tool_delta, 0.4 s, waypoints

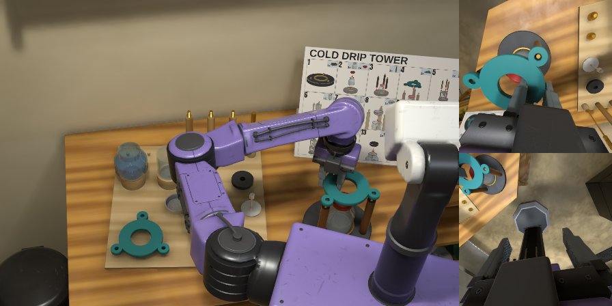R 444 969 778, 0 100 0, 96 0 -28, 94. L 260 1205 1009, 0 100 0, -94 0 35, 31. Base. Camera 1377, 2 74 67, 100 -2 0

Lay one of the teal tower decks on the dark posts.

R500500500 L500500517500500500490 B500500500
